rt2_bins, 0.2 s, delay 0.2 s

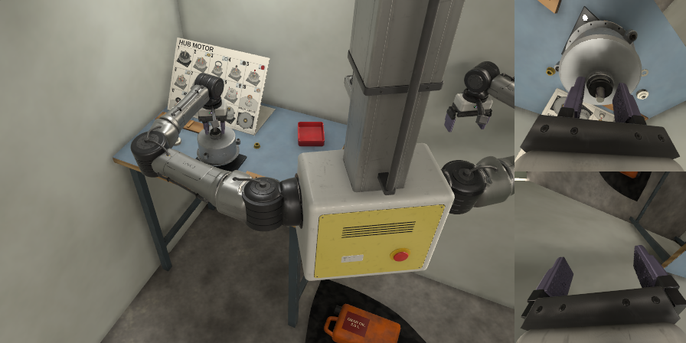R 400 -434 1022, 0 0 -100, 0 100 0, 94. L 563 365 958, 0 0 -100, 8 100 0, 45. Base. Camera -668 272 1922, 72 -3 -69, -8 -100 -4

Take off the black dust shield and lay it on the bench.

0 128 128 128 128 128 128 0 128 128 128 128 128 128 134 128 128 128
